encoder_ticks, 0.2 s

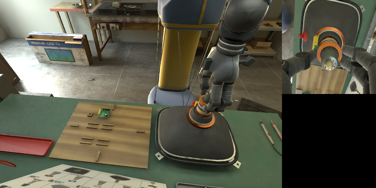R joints 102 20 -102 86 -82 12 149, 843 -32 264, 0 1 -100, 99 12 0, 50, tips 0 -37 177, 15 36 178, -15 36 178. Torso joints 718. Base. Camera 1207 -216 625, -71 -9 -70, -11 99 -1
3210,2273,885,3027,1114,2181,3744,50,0,-37,177,15,36,178,-15,36,178,718,0,0,2048

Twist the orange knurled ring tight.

3227,2272,861,3031,1137,2200,3477,51,0,-37,177,15,36,178,-15,36,178,717,0,0,2048
